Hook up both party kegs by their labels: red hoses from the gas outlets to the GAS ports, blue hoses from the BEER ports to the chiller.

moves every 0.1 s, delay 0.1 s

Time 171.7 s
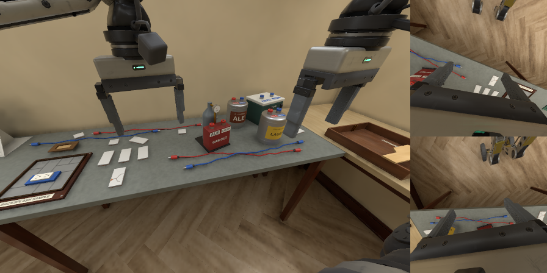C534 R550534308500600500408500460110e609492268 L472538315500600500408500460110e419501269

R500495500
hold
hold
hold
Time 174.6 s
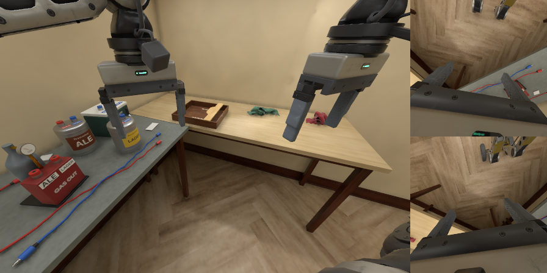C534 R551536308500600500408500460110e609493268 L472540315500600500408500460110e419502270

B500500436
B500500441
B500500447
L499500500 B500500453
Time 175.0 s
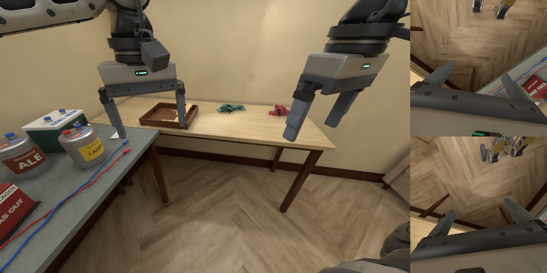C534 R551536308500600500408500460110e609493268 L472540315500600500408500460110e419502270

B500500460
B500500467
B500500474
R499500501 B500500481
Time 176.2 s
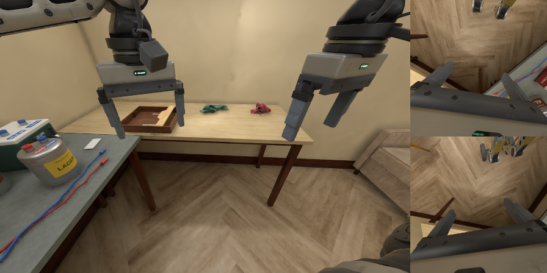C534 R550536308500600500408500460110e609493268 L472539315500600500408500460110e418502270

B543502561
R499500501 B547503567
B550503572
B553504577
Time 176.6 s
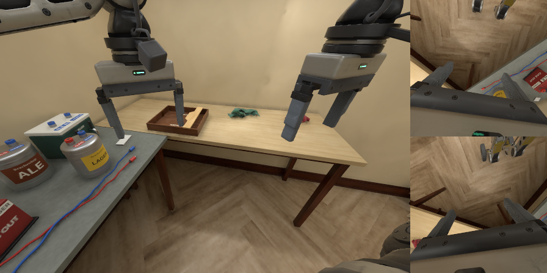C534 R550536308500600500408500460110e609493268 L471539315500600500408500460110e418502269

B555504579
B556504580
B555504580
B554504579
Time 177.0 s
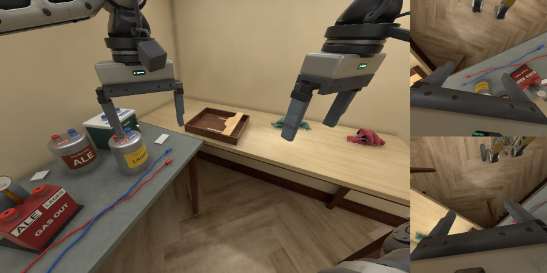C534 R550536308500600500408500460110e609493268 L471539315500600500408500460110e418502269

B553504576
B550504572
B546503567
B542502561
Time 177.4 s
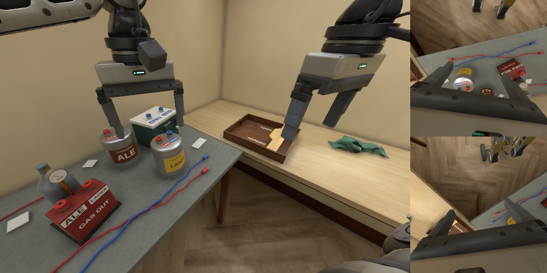C534 R550536308500600500408500460110e606493273 L471539315500600500408500460110e416502269

B537502553
B531502545
B525501536
R501499498 B518500527
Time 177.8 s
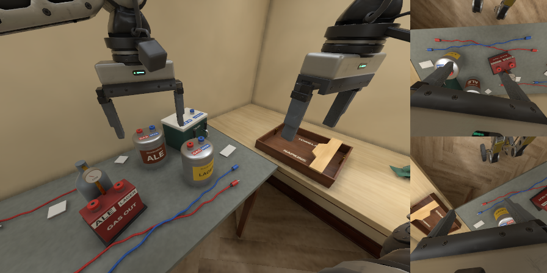C534 R550536308500600500408500460110e609493268 L471540315500600500408500460110e418502269

B511500516
L502500500 B504500507
hold
R501500499
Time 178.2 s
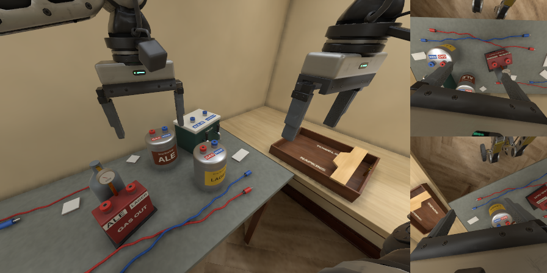C534 R550536308500600500408500460110e609493268 L472540315500600500408500460110e419502269

hold
L500500500
hold
hold
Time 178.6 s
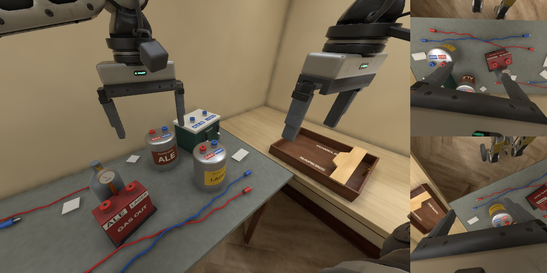C534 R550536308500600500408500460110e609493268 L472540315500600500408500460110e419502269

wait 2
R500500501
R502502504501502500500
R506506511502506500500
R510510518503510500500e506512506
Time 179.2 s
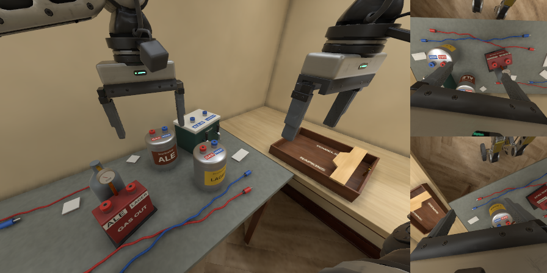C534 R551537309500600501408500461110e609493268 L472539315500600500408500460110e419502270

R514514525505513500500e509518510
R517520531506517500500e510522511
R520525535507520500500e510525512
R522530537508522499500e510530513
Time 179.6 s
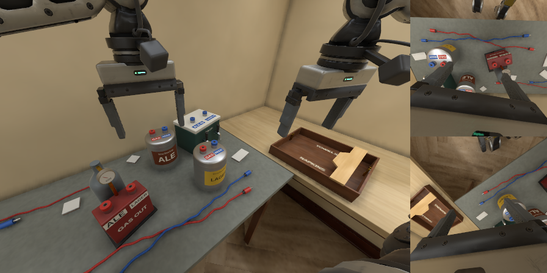C534 R555542317500600506403502476110e612500272 L472539315500600500408500460110e419502269

R523535539509523499500e508533515
R522540539509524499500e506535516
R520543538510523498500e504537517
R517545536510522497500e502538517
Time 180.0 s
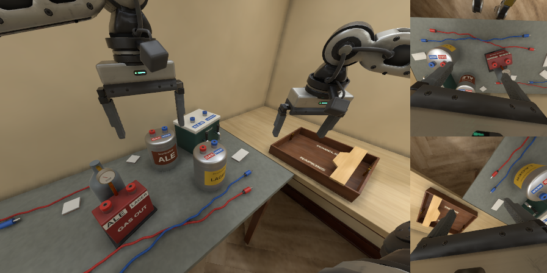C534 R566558335506598517401503514110e616514278 L472539315500600500408500460110e419502270

R512546533511521497500e500538516
R508546529511519498500e497536516
R503542525511516498500
R499538521511513498500
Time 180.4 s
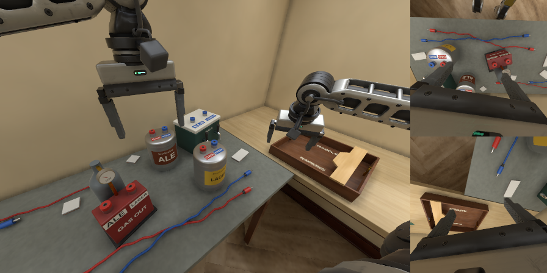C534 R572578350517594528411502545110e616530285 L472539315500600500408500460110e419502269

R496534518510511498500e493528511
R494528514509509499500
R493521511508506500500
R493517507506504500500
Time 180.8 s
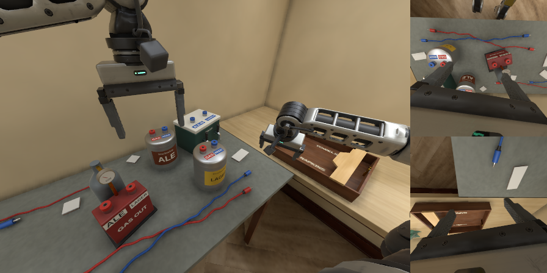C534 R571592358525589538420497559110e613543290 L472540315500600500408500460110e419502269

R495511505504502500500
R497505502502501500500
hold
R500500500
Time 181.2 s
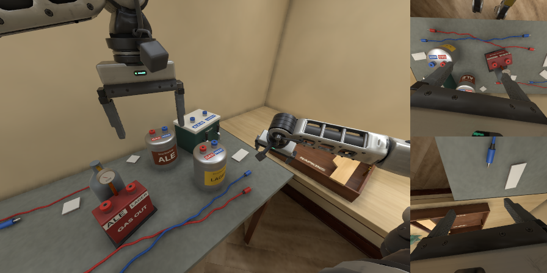C534 R569598360526587543422493562110e611548292 L472540315500600500408500460110e419502269

hold
hold
R498502500500500500495 L494508494500494502491
R495503500500500500489 L488517487501488504474
R493504500 L481526481502482506500
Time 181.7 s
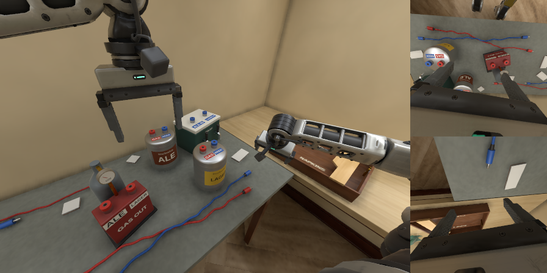C534 R568598360526587543422493562099e610549292 L470542313498600500411498455092e417502269

R492505500500500500491 L476532476502477507480
R491507501 L474537472502474508500
R490507501500500500490 L473539470502473509481
R490508501 L472539470502472509500
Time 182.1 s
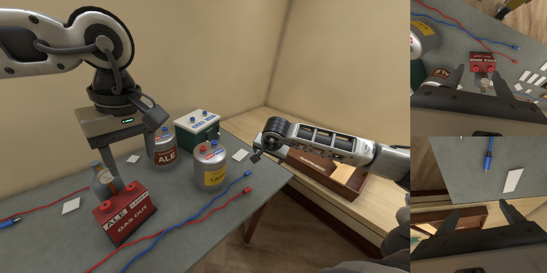C534 R564601360526587543422493562080e608553294 L460557303486599501432491427049e408504264

R489509501500500500489 L472539469502471509483e484504489
R487510500 L472539469502471509500e487504490
R487509501501500500490 L472539469502472509500
R487509501 L472539469502472509500
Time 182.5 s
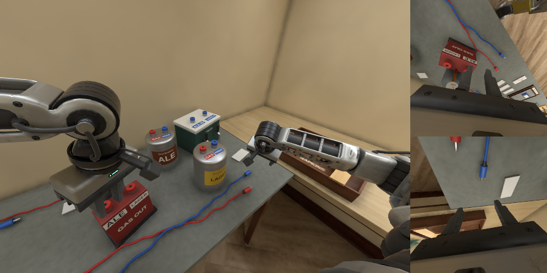C534 R559604360526587543422493562059e605558296 L448574289474596496470488406028e400506259

R488509500500500500491 L473539468502472509500
R489509500 L474539468502471509500
R489508501500500500493 L474538468502471509500
R490507501 L473538468502472509500
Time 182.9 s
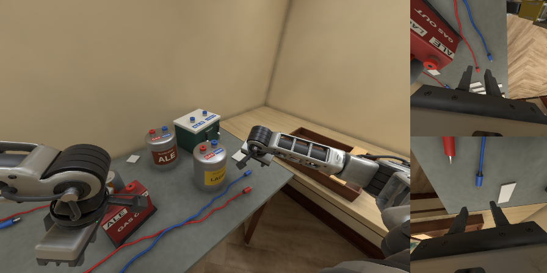C534 R554608361526586543422493562043e601563298 L436591276465592485513489401028e395511257

R492506501500500500495 L474538469502473509500e490518495
R493505500 L477535471502474509500
R494505500500500500497 L480530475502478508500
R495504500 L485523481501483505500e488521490
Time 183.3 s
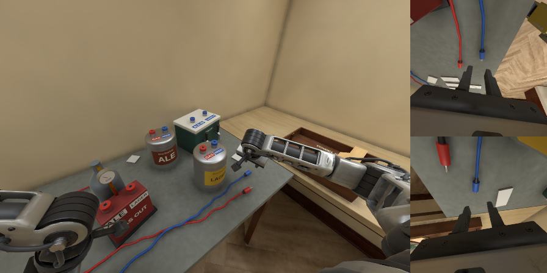C534 R550611361526586543422493562035e597566299 L425607263461588473551497414028e390520255

R496503500 L489516487501488503500e488521488
L494508493501494502500e494513493
Le499505498
Re501497501
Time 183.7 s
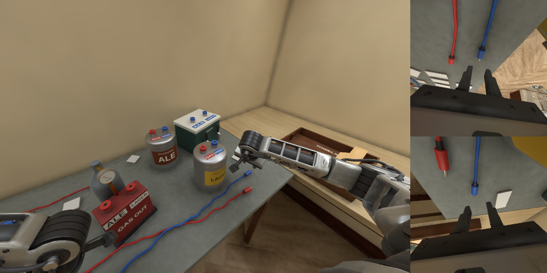C534 R549612361526586543422493562035e596567300 L421613258461587469563500423028e386527251

hold
hold
hold
hold
R499511500500501500500 L500511500500499500500
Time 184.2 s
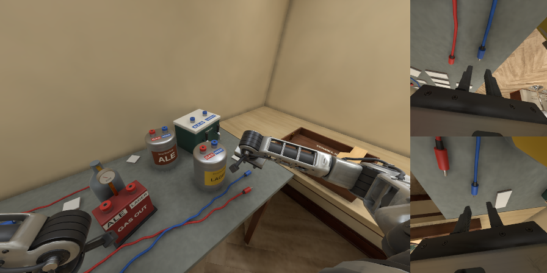C534 R549612361526586543422493562035e596567300 L421613258461587469563500422028e385527251

R499522500500502500500 L499522500500498500500e499520501
R499530500500503500500e497505499 L499530500500497500500e499530499
R500531500e494512497 L499531500
R500526500500501500500 L500526499500499500500
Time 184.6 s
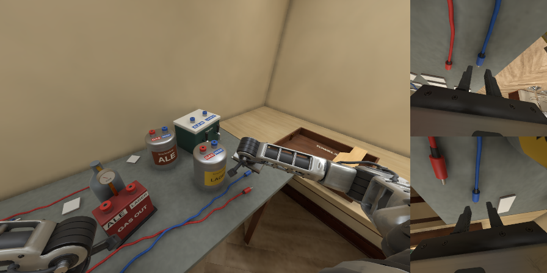C534 R549620361528586542424493564035e595569300 L421621258462587467565500424028e385535251

R500519500 L500518500
R500509500 L500509500
L500503500
hold
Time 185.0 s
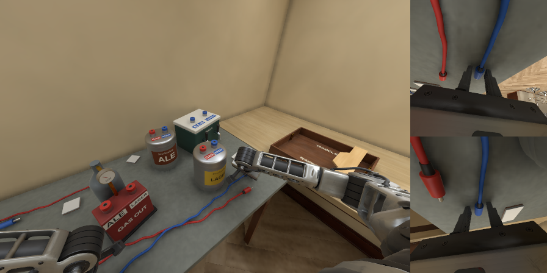C534 R549628361528586542424493565035e593573299 L420629258462586467566500425028e386541252

R500501500500500500465 L500502500500500500472
hold
hold
hold
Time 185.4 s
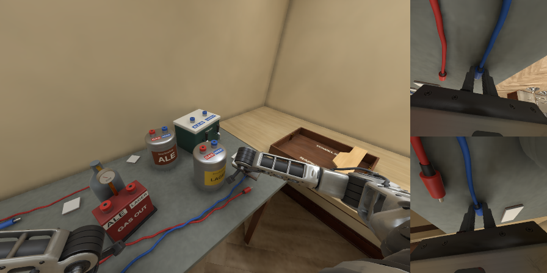C534 R549628361528586542424493565017e593573299 L421628258462586467566500425017e386541252

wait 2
R502491497499503504500 L506493509504499498500
R503481495499507510500 L514483520508497495500
R505471493499511515500 L522471529512495493500
R505465492499514519500 L527464535516494492500
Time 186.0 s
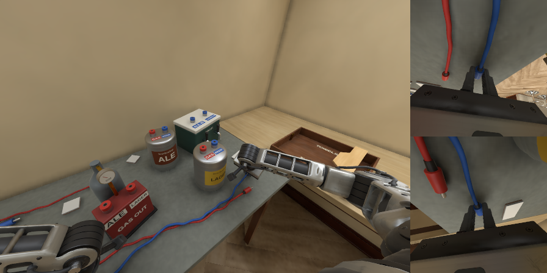C534 R550624360524588540428488569017e596570297 L424625262466589471567502426017e386538252

R502460497498515522500 L528461537518493491500
R498459503498516524500 L527460536519492490500
R495460509498517525500 L525461534520492489500
R494462512498518525500e508489496 L523461532521492489500e496483491
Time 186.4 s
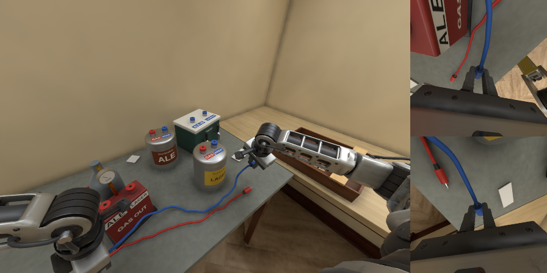C534 R550608359503593536452470583017e605560294 L435609277480598492576510435017e385530251

R493462515498518525500 L522462530521491489500e496484491
R492462517499518525500 L521462530521491489500
R490462519499517525500 L519462533521492489500
R488463521499517524500 L517462537522492489500
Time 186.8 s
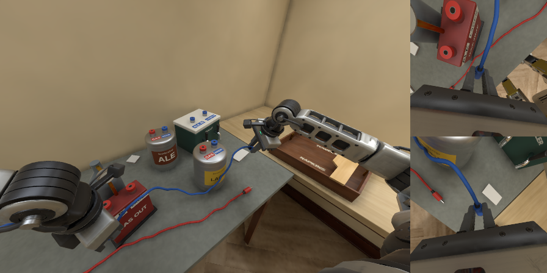C534 R547591365478591536489461592017e607556293 L445592290495598522585515450017e384524247

R485465523499517524500 L514463545522492489500
R481468523498516523500 L510465553521492489500
R478474522499514520500 L504471560519492490500e506499509
R475480520499511515500 L498477564516493491500
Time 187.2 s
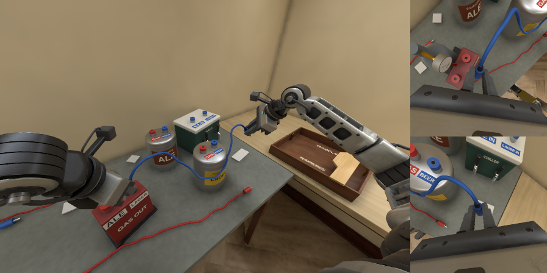C534 R541576374457580542526466590017e604559297 L451576309506586551593514466017e384522248

R473487519500508511500 L494483566514495493500
R472491518500506509500 L491488566512496494500
R469492519500506509500 L491491567511496495500e515509521
R465491522500507510500 L494492567511496495500e519509524
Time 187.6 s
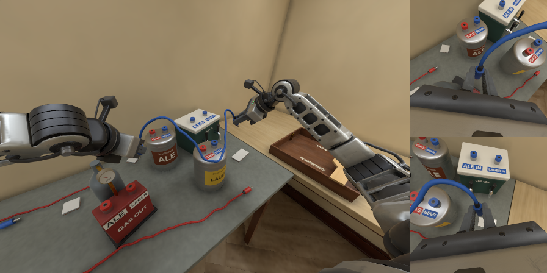C534 R530569383449571548544474586017e594564304 L450567338510572568597509476017e388525254

R458490527499509512500 L498496566511496495500e523512526
R452490531499510514500 L501500565511496495500e528514528
R448493535500510514500 L504503560510496496500
R448497538500510514500 L505504553508497497500
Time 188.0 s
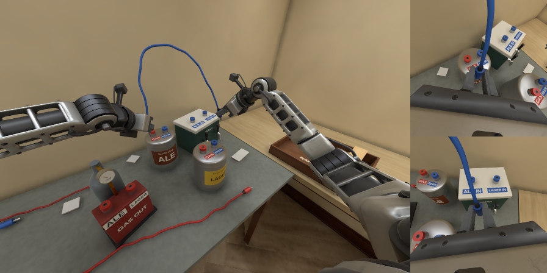C534 R512565394443563553558484580017e578567313 L449565366511560580599504483017e399529265

R451502537500509513500 L505506543506498497500
R458505534500508511500 L504506535504498498500
R468506527500507508500 L503505525503499499500
R478505519500505505500 L503504517502499500500
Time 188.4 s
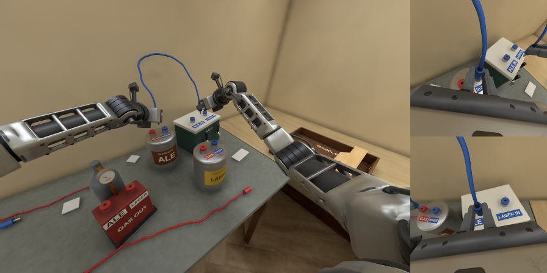C534 R491565410440552561570497572017e558566320 L451567386510552585599500488017e412535275

R490503510 L501503509
R498501503501501501500 L501501503501500500500
hold
R501500500500500500500
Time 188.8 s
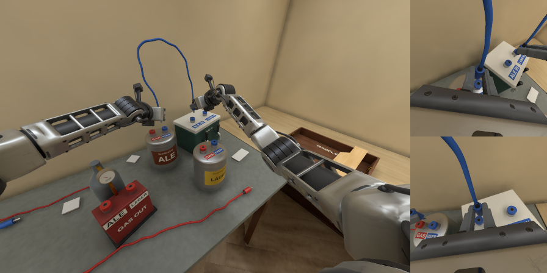C534 R485567415440549564573500568017e551564321 L451568391510549586599500488017e417536277

hold
hold
hold
hold
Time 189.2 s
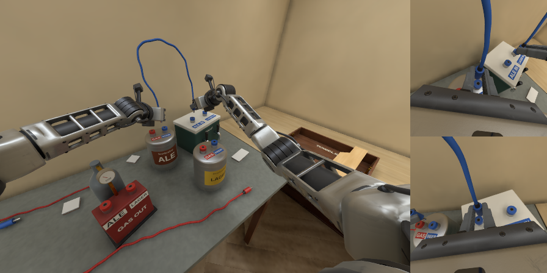C534 R485567415440549564573500568017e551564321 L451568391510549586599500488017e417537277

hold
hold
hold
hold
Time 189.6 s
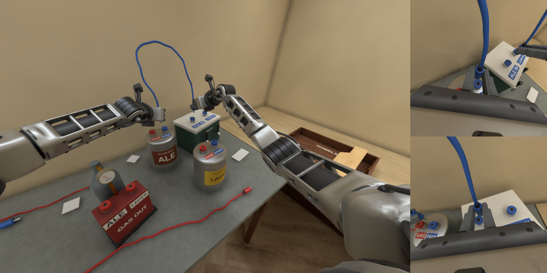C534 R485567415440549563573500568017e551564321 L451568391510549586599500488017e417537277

R496505495e497507497 L505505498
R493511491 L509511497
R494514493 L507514498
R498513498 L503513499
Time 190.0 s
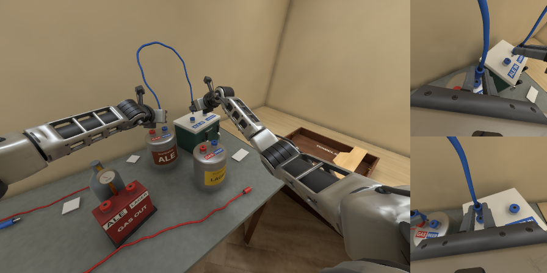C534 R484569414440549564573500568017e550567320 L453570390510549586599500488017e417538277

R499516500 L501516500
R500517500 L500518500
R500512500 L500512500
hold
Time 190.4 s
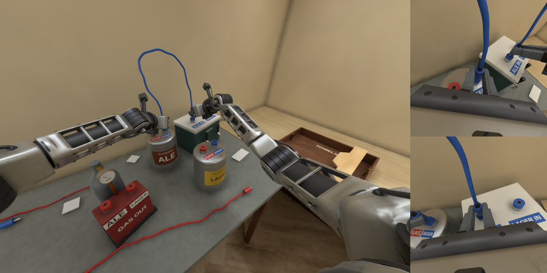C534 R483574413440549564573500568017e551569318 L454575390510549587599500488017e418541277

L500507501498500500500
hold
hold
hold
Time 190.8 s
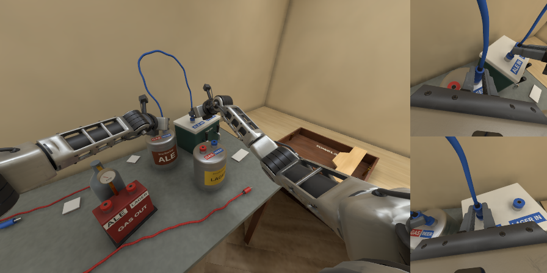C534 R483575413440547564573500568017e551570319 L454576390510548587599500488017e418542278

hold
R500515501496500497500 L500515500496500500500
R500523501495500496500 L500524500494500500500
R500531500494500495500 L500534500492500501500
R500540500492500493500 L500540500490500501500
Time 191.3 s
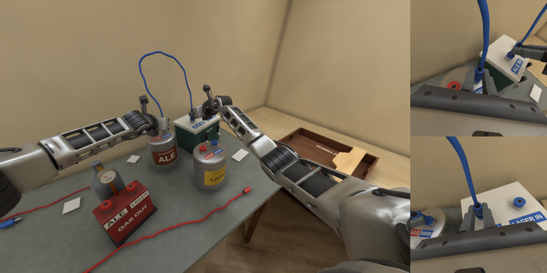C534 R483576414440548564573500568017e550570319 L454578391510549586599500488017e419543279

R500542501 L500541500
R500539501 L500540500
R500525500493499497500 L500529500493499501500
R500513500496499499500 L500516500496499500500
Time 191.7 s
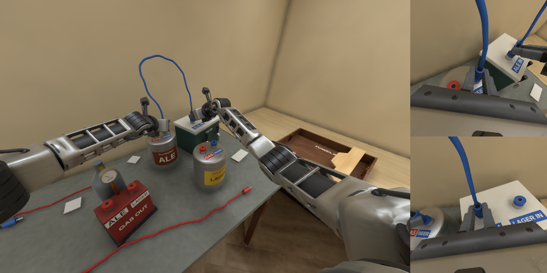C534 R483578415441549565574498568017e549570321 L453578392511550586599500487017e420543280

R500503500497499500500 L500506500498499500500e497496500
R500495500499499500500 L500498500500500500500
R500493500 L500496500500500500500
hold
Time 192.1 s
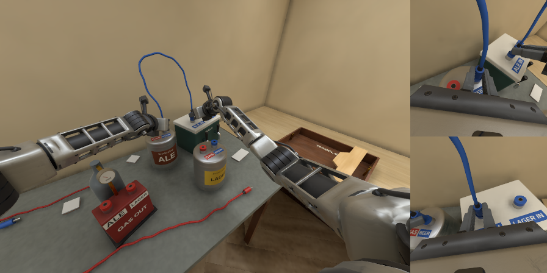C534 R483577413440549563573500569017e551570318 L454578390510550586599500488017e418541277

R501493500501500501500
hold
R500499499500500500500 L500499499500500500500
hold
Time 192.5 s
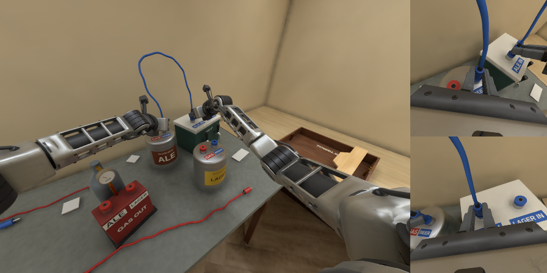C534 R483577413440550563573500569017e551569318 L454578389510550586599500488017e418541277

hold
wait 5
R500499499500500500514 L500499499500500500514
hold
hold
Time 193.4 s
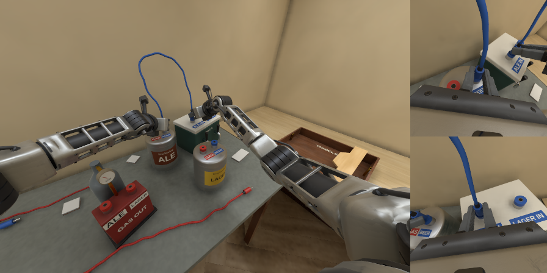C534 R483577413440550563573500569031e551569318 L454578390510550586599500488031e418541277

hold
hold
R505498496501500500500 L499498493
R512491488 L498492480500500501500
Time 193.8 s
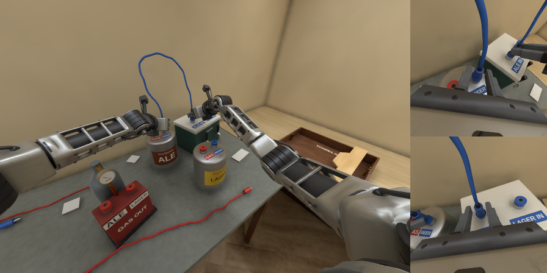C534 R483577413440550563572500569031e551569318 L454578389510551586599500488031e418541277

R520488480500498497500 L494487466499502502500
R525490473500495493500 L490485455496504503500
R528494470500490488500 L485486449492507506500
R528497469499486484497e519496499 L481487445489510509500e461470468
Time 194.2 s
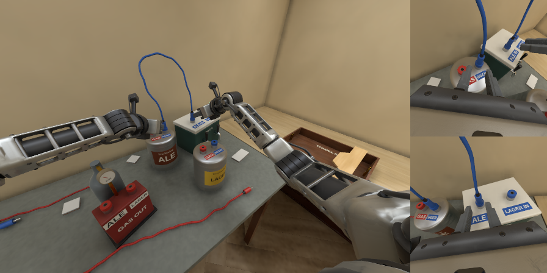C534 R491573405441552561570496571031e561571316 L451573376511553584599502485031e405538270

R527500471499485481500e525489499 L477487442488511510500e465468465
R524502473499484481500 L475487442487512510497
R525503475499484480500 L476488442486513510500
R524504474499484480500 L476488442486513510500
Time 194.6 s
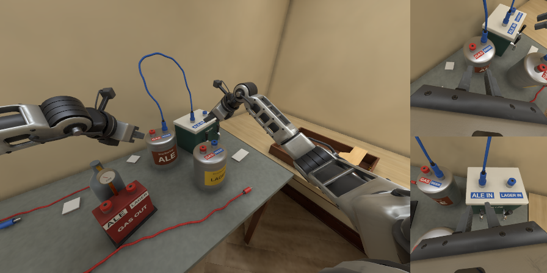C534 R503572391446570547547480586028e572567315 L440566349515569571593513467028e389526255

R525505473499485480500 L475489441486513511500
R526506470499485480500 L474491441485513512500
R528508467499486479500 L473500442483513513500
R529512463500487479500 L473512445482514515500
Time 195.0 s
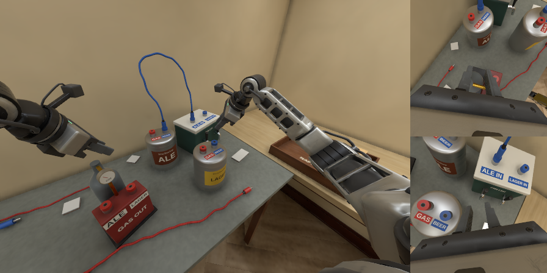C534 R514574379460585535519470594028e580562314 L429562324514584552583520447028e380519239

R531515460500488479500 L474524449481515517500e495495482
R532516458500489478500 L474531453480514518500
R532517458500490478500 L474535456480513519500
R530519459499490478500 L473539456480512518500
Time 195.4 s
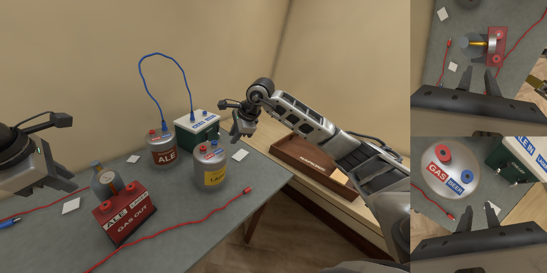C534 R526579363480593531495468594028e591558309 L419570305501596530567521429028e377518230

R527524463499490478500 L474541456481510517500
R522530469499490477500 L475543458482507515500
R517536475499490477500 L477545460483504514500
R511540481499490478500 L477546461484502513500e499513504
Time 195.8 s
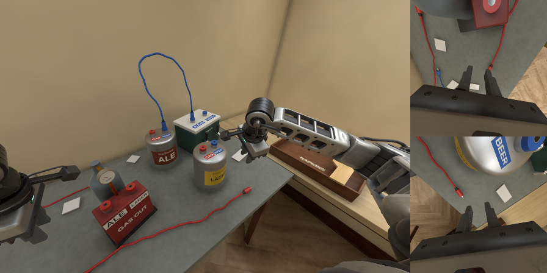C534 R538590347507595529471474592028e598556304 L408588287479598504550514415028e376522229

R508540486499492480500e489511505 L479542464485502512500e499512507
R505536489499493482500e488506508 L481537467487502511500e501513508
R504528492499494486500e489502508 L485530474490501509500
R503520494499495490500e493500506 L489522481493500507500
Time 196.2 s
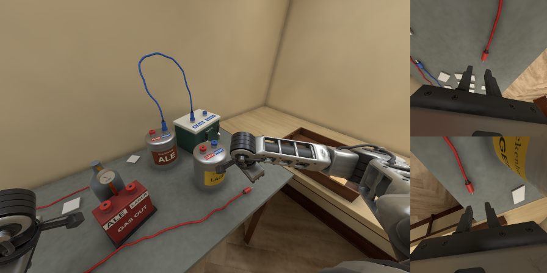C534 R542608340534589531452489587028e594560306 L398608269460590482545503411028e376528231

R502512496499497494500e495498505 L494513489496500504500
R501505499 L498505496
R500501500 L500501499
hold
